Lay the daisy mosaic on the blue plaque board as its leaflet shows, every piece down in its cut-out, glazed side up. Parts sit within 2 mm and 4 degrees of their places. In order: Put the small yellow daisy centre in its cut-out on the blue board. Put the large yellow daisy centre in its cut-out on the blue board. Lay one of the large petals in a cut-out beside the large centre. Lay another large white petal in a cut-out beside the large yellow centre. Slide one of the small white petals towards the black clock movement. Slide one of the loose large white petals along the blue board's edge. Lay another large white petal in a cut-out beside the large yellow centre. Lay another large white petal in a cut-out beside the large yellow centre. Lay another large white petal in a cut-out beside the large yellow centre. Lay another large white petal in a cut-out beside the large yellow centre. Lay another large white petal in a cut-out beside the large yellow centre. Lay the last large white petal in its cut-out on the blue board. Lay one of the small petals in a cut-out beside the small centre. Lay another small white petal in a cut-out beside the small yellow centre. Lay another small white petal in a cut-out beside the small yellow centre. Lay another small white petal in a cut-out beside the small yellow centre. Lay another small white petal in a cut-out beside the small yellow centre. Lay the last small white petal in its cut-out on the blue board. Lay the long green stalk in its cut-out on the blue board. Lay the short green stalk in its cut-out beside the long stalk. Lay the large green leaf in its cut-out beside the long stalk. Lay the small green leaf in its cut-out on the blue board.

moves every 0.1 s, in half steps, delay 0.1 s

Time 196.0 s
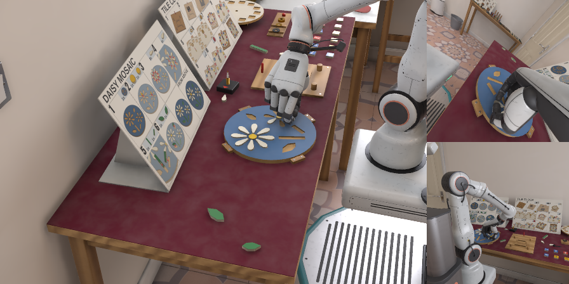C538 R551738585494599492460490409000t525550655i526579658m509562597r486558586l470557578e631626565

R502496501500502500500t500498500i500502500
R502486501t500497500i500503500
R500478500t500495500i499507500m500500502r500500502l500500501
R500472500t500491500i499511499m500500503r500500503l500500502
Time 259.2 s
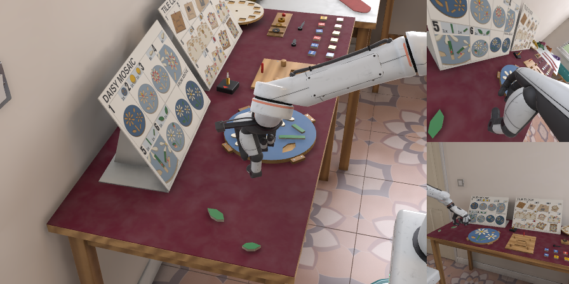C538 R516726520501600492483508598021t524537655i524597657m508562606r486557593l470555584e623626482

R476500464498536499500
R476500464498536499500
R476502464496536499500
R475500462496536499500
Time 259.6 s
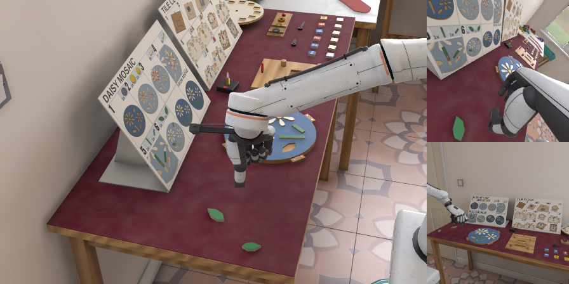C538 R511726511499600491511509599021t524537655i524597657m508562606r486557593l470555584e612629481

R474500463496536499500
R475500462496536499500
R476502464497538501500
R476502464497538501500
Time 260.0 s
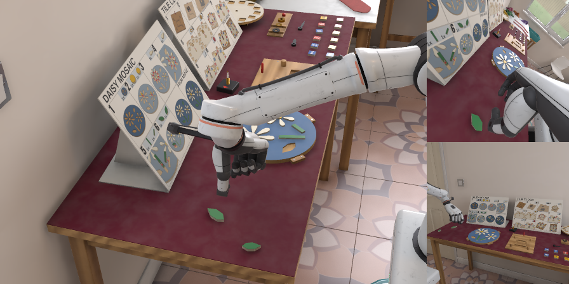C538 R505726503496599490539510592021t524537655i524597657m508562606r486557593l470555584e599633479

R476504464497536501500
R477514466497534501500
R483518472496528502500
R493510486
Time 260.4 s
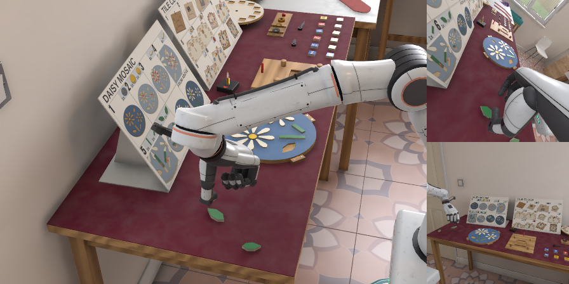C538 R499728495493599492562511577021t524537655i524597657m508562606r486557593l470555584e588639478

R499500497497502501500
hold
hold
hold
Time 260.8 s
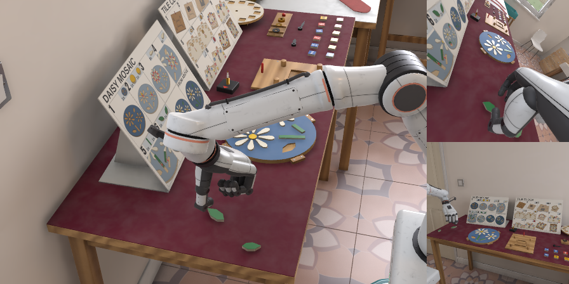C538 R498729493492599491567512573021t524537655i524597657m508562606r486557593l470555584e586641477

hold
R505498503
R504496505
hold
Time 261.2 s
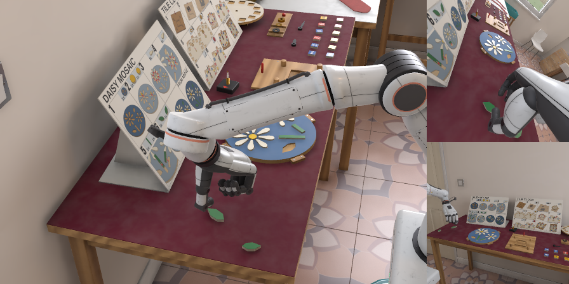C538 R498729493492599491567512573021t524537655i524597657m508562606r486557593l470555584e586641477

R502498501
hold
R503500499
R499516494500506500500
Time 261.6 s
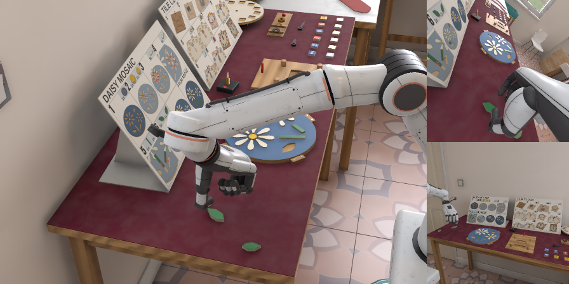C538 R498729493492599491567512573021t524537655i524597657m508562606r486557593l470555584e586641478

R495536489499512502500
R496542492499510502500
R499530497
R503514499
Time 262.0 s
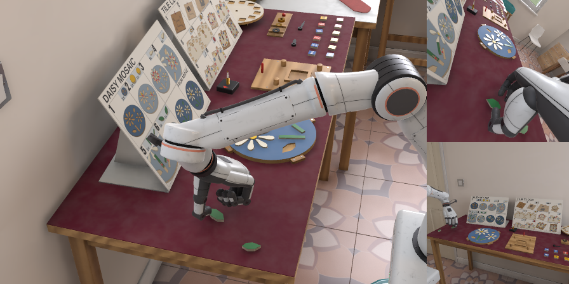C538 R497737492491599491571512569021t524537655i524597657m508562606r486557593l470555584e583643477

R502502501500500500500
hold
hold
hold
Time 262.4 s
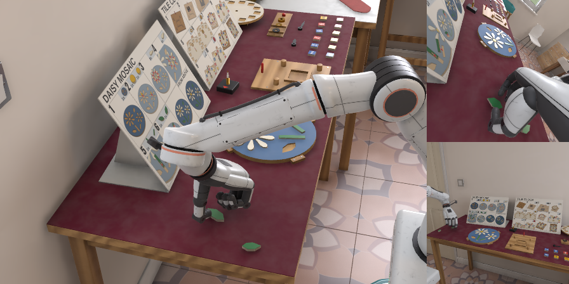C538 R497738491491599491571512569021t524537655i524597657m508562606r486557593l470555584e582643477

R503504499t501505500i500495500
R503510499500502500500
R503512499i500495500
R503508499t500502500i500495500
R503504499i501495500
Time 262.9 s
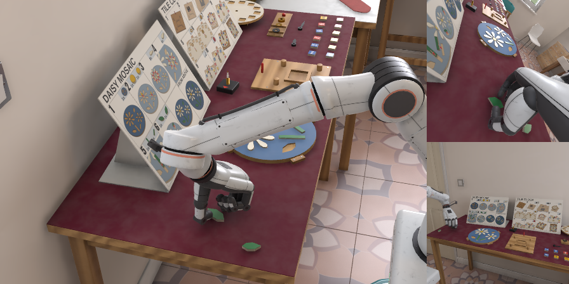C538 R497740491491599492572512568015t524541655i524593657m508562606r486557593l470555584e581644477

Rt500502500i501494500
Rt500503500i501494500
Rt500503500i500494500
Rt500503500i500494500
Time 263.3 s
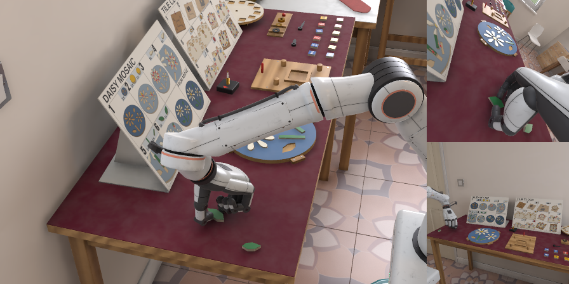C538 R497741491491599491572512568010t525543655i525587657m509562605r486557593l470555584e581644477

Rt500504500i501494500
Rt500500499i500498498m500500499
R502496501t500501498i500498497m500500496r500501497l501501498
R502486501m500499495r500500496l501501497
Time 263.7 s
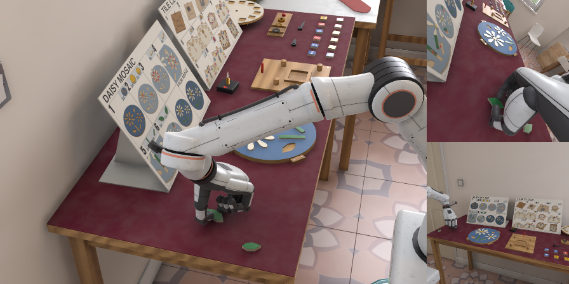C538 R497740491491599491572512568007t524544655i526583657m509562605r486557593l470555584e581644477

R505470503499498502500t500504499i500497500m500500495r500500496l501501496
R511452512500492500500m500500496r499500496l500500497
R519442522500484500500m500501497r499501497l500501497
R527452535500476500500
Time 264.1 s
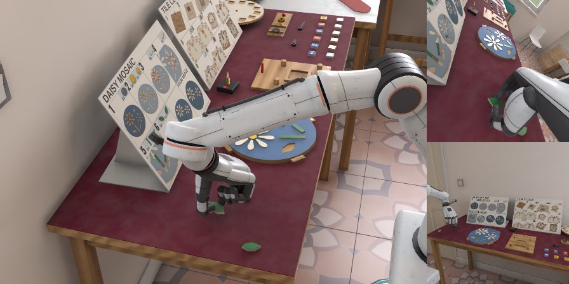C538 R498733493492599491569512571007t524544655i525583658m509562599r486557588l470556580e584642477

R536470546501468498500
R539486550504464498500
R540494548503464499500
R541498550503464499500
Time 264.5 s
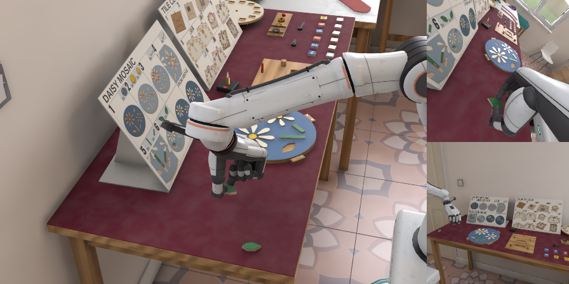C538 R505728502495599490550512586007t524544655i525583658m509562598r486558587l470557578e595635479

R540498551503466499500
R541498550503464499500
R541498550503464499500
R540498548504466501500
